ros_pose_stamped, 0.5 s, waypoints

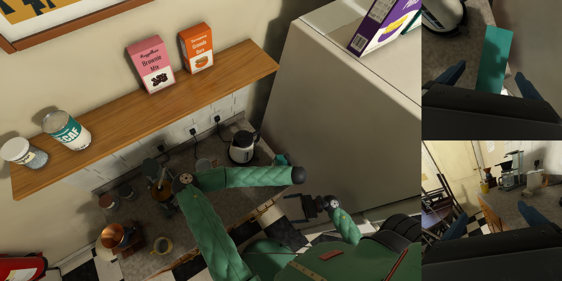R 325 -145 169, 41 91 -7, 91 -41 0, 110. L 504 -254 179, 38 -23 -90, -51 -86 0, 110. Camera 332 232 1292, 43 -19 -88, -50 -86 -6
right_pose: {position: {x: 0.3255, y: -0.1450, z: 0.1694}, orientation: {x: -0.614, y: -0.399, z: -0.573, w: 0.369}}
right_gripper: {position: 0.1100}
left_pose: {position: {x: 0.5041, y: -0.2536, z: 0.1788}, orientation: {x: 0.939, y: -0.258, z: 0.218, w: 0.061}}
left_gripper: {position: 0.1100}

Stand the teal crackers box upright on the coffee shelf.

right_pose: {position: {x: 0.3257, y: -0.1449, z: 0.1693}, orientation: {x: -0.614, y: -0.400, z: -0.572, w: 0.368}}
left_pose: {position: {x: 0.5201, y: -0.2638, z: 0.1396}, orientation: {x: 0.940, y: -0.255, z: 0.217, w: 0.061}}
